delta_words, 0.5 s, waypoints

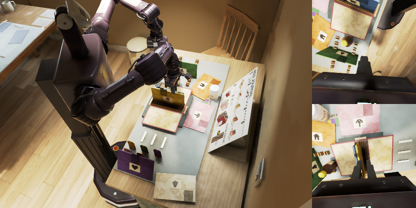R -5 986 850, 1 100 0, -42 0 -91, 14. L -81 941 1086, 1 100 -1, -99 1 13, 0. Base. Camera 1185, -8 79 61, 99 10 0

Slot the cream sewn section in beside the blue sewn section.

R right 1 near 3 tipaway 0 L right 1 up 1 near 4 tipaway 0 B491475355
